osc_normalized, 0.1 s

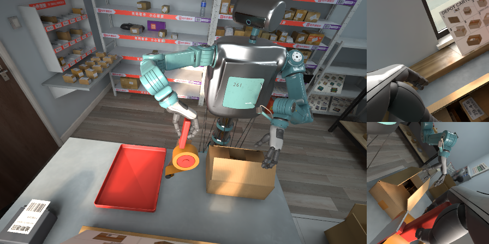R 511 -335 355, 19 -1 -98, 2 100 0, 17, tips 16 32 124, 20 63 125, 4 65 125. L 505 0 243, 3 -27 -96, -100 2 -3, 96, tips 15 9 124, 21 -102 125, 4 -103 126. Base. Camera 955 -363 797, -75 4 -66, -1 100 6

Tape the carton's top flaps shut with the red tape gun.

[0.000, 0.000, 0.000, 0.000, 0.000, 0.000, 0.96, 0.000, 0.000, 0.000, 0.000, 0.000, 0.000, 0.000, 0.000, 0.000, 0.000, 0.000, 0.000, 0.000, 0.000, 0.000, -1.00, 0.000, 0.000, 0.000, 0.000, 0.000, 0.000, 0.000, 0.000, 0.000, 0.000, -0.002, 0.000]
